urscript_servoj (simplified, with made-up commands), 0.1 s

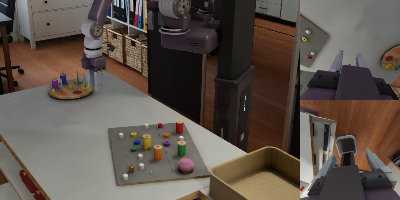R joints -14 7 27 123 0 24 14, 327 -123 217, 0 0 -100, 0 -100 0, 94. L joints 68 34 23 96 2 27 -3, 210 557 143, 2 0 -100, 92 -38 2, 42. Torso joints 799. Base. Camera -808 1870 789, 47 -79 -39, -86 -50 -1
right: servoj([-0.2373, 0.1147, 0.4629, 2.1487, 0.0011, 0.4169, 0.2359])
right: rq_move(0)
left: servoj([1.1930, 0.5905, 0.3979, 1.6793, 0.0397, 0.4666, -0.0507])
left: rq_move(141)
set_torso([0.799])
set_base([0.000, 0.000, 0.0000])

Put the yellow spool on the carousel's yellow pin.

right: servoj([-0.2379, 0.1141, 0.4630, 2.1492, -0.0009, 0.4163, 0.2382])
left: servoj([1.3227, 0.5996, 0.3961, 1.6652, 0.0201, 0.4749, -0.1061])
set_base([0.000, 0.000, -0.0002])
